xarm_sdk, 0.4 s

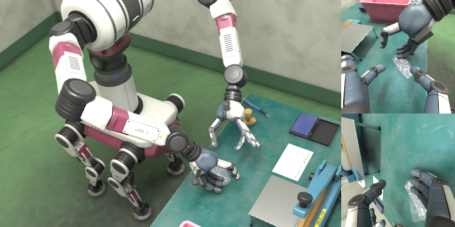R 742 -300 44, 60 22 -77, -72 -26 -64, 55, tips 0 -37 145, 23 35 147, 0 35 147, -23 35 147. L 692 -205 92, 24 -77 -59, -97 -23 -9, 54, tips 0 37 145, 23 -98 133, 0 -35 147, -23 -102 130. Camera 1226 -1113 1268, -46 56 -69, 83 54 -12
right.set_servo_cartesian([742.1, -300.0, 43.6, -140.0, 0.2, -69.8])
right.set_gripper_position(369)
right.move_thumb(0.0, -37.3, 145.0)
right.move_index(23.0, 35.3, 146.9)
right.move_middle(0.0, 35.1, 146.6)
right.move_ring(-23.0, 35.2, 146.8)
left.set_servo_cartesian([692.0, -205.0, 92.0, -170.9, -53.4, -84.0])
left.set_gripper_position(367)
left.move_thumb(0.0, 36.9, 144.8)
left.move_index(23.0, -97.9, 133.3)
left.move_middle(0.0, -35.3, 146.5)
left.move_ring(-23.0, -101.7, 130.1)

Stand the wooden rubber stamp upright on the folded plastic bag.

right.set_servo_cartesian([741.9, -300.0, 43.5, -140.0, 0.2, -69.8])
right.set_gripper_position(365)
right.move_thumb(0.0, -36.9, 144.9)
right.move_index(23.0, 35.2, 147.0)
right.move_middle(0.0, 34.9, 146.6)
right.move_ring(-23.0, 34.9, 146.8)
left.set_servo_cartesian([675.9, -178.1, 124.1, -173.3, -53.7, -73.0])
left.set_gripper_position(369)
left.move_thumb(0.0, 37.3, 144.8)
left.move_index(23.0, -102.5, 128.6)
left.move_middle(0.0, -35.4, 146.6)
left.move_ring(-23.0, -103.5, 129.1)
